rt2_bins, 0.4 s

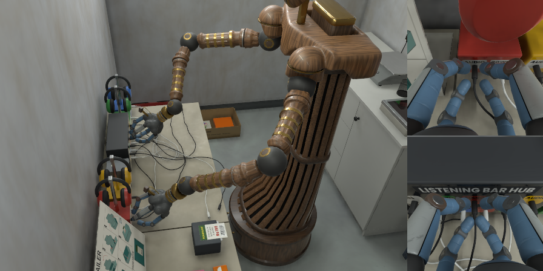R 856 -36 114, 80 1 -61, -42 -71 -56, 23, tips 0 -25 178, 25 0 179, -4 18 172, -20 6 174. L 851 466 55, 81 1 -59, 42 -71 57, 31, tips 0 25 179, 24 0 179, 0 -26 179, -26 0 179. Base. Camera 722 1540 1381, -12 -77 -63, -99 15 1

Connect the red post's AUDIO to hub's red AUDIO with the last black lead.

0 115 126 157 128 128 126 223 128 128 128 128 128 128 130 132 132 125 125 131 116 128 157 128 128 130 215 128 128 128 128 128 128 128 128 128 129 128 128 127 128 128
